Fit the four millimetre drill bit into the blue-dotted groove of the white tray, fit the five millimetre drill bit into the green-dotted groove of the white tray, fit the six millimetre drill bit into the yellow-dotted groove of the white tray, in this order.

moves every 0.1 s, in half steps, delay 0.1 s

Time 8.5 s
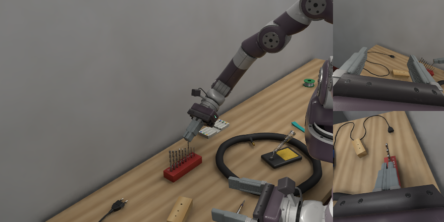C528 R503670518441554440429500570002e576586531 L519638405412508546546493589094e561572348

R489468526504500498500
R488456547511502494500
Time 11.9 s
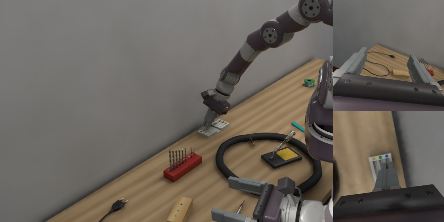C528 R525693576459591495435474572003e583588547 L519638405412508546546493589094e561572348

R498508501498500501515
R500502500498500501512
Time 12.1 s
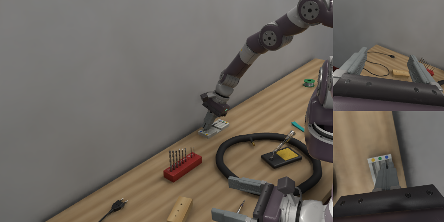C528 R524694576459591496435474572003e582590547 L519638405412508546546493589094e561572348

hold
hold
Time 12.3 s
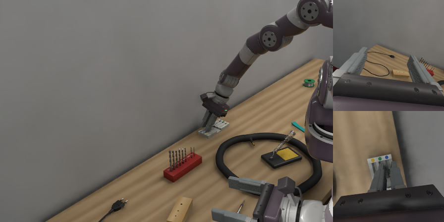C528 R524695576459591495435474572015e582591547 L519638405412508546546493589094e561572348

hold
hold
R508480494
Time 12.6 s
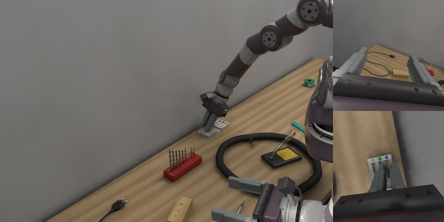C528 R524695576458591495435474572015e582591547 L519638405412508546546493589094e561572348

R515462485496500502540e513466491
R518440473489498506540
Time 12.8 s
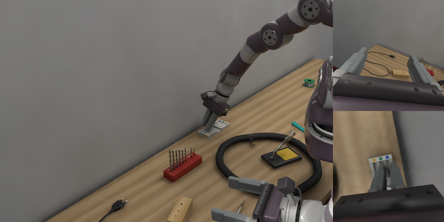C528 R525692575458591495435474572015e582589547 L519638405412508546546493589094e561572348

R517426460480494510540
R514422443472492512500
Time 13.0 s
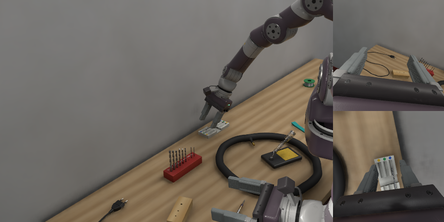C528 R526686572456589490435476572060e585584545 L519638405412507546546493589094e561572348

R503420431469492514500
R486430417467492515500
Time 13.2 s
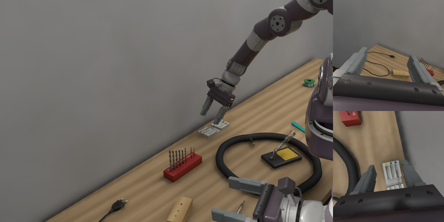C528 R527678566452586481435480573060e587578545 L519638405412507546546493589094e561572348

R474442406466492513500
R462460400466492513500
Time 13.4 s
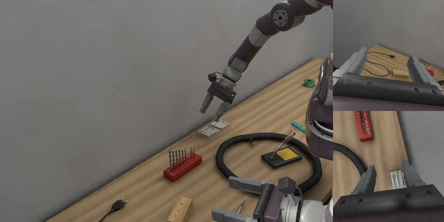C528 R525671557448580471434484573060e588573543 L519638405412507546546493589094e561572348

R454474402467492515500
R450488402467492515500
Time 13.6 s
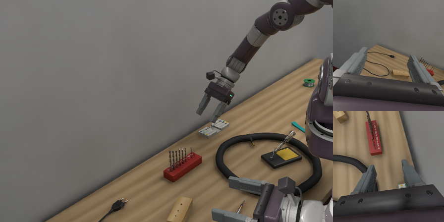C528 R521667547446574461433490573060e587572540 L519638405412507546546493589094e561572348

R449498405467492515500
R456510415472492515500
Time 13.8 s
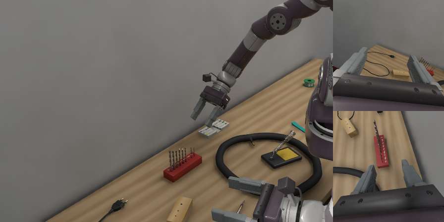C528 R515666537443567451431495572060e585575538 L519638405412508546546493589094e561572348

R463516429477494512500
R475520448484496508500
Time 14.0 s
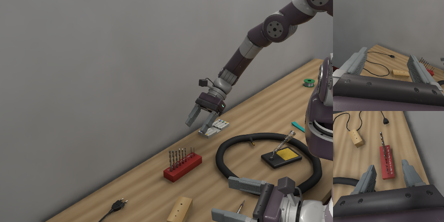C528 R510668528442559444429498571060e582580536 L519638405412508546546493589094e561572348

R486520464
R495512482
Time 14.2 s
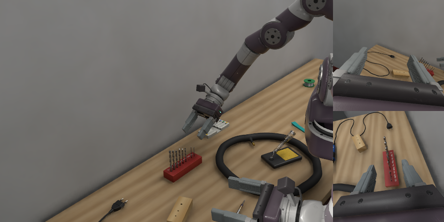C528 R508670523441555441429500570060e580585534 L519638405412508546546493589094e561572348

hold
hold
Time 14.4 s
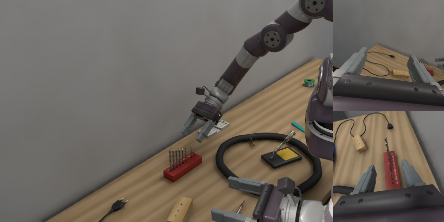C528 R507671522441555440429500570060e579586533 L519638405412508546546493589094e561572348

hold
R492498488500500500462
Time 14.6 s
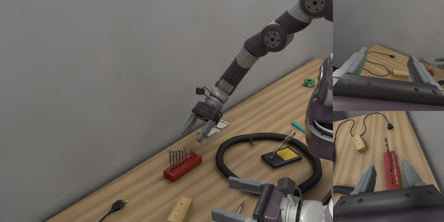C528 R507671522441555441429500570060e579586533 L519638405412508546546493589094e561572348

R479500477
R465502462
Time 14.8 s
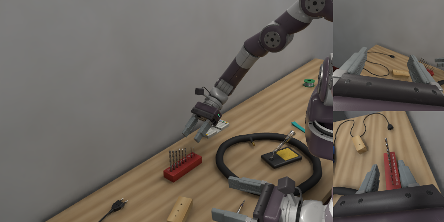C528 R506671520441555440429500570030e578587533 L519638405412508546546493589094e561572348

R456506455
R468516465
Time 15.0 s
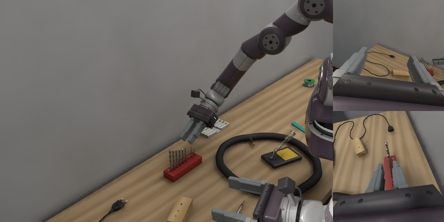C528 R501672516441555440429500570022e576588531 L519638405412508546546493589094e561572348

R485524483499502503500
R498520496
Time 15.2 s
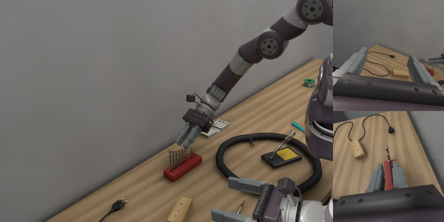C528 R498674513441555440429500570022e574590528 L518638405412508546546493589094e561572348

R504514503
hold
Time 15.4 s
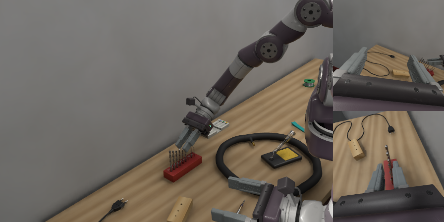C528 R498676512441554440429499570022e574593528 L519638405412508546546493589094e561572348

hold
R502498499
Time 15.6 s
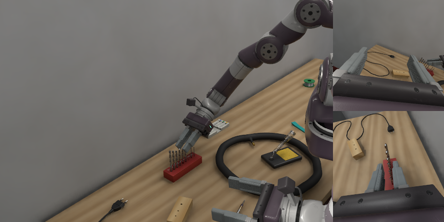C528 R498677513440554441429499570022e574594528 L519638405412508546546493589094e561572348

hold
R503498501500500500478
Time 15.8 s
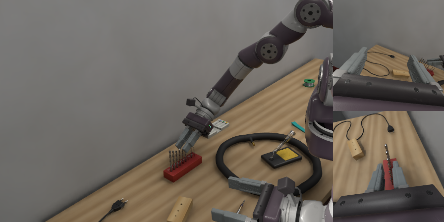C528 R498677512440554441429499571022e574594528 L519638405412508546546493589094e561572348

hold
hold
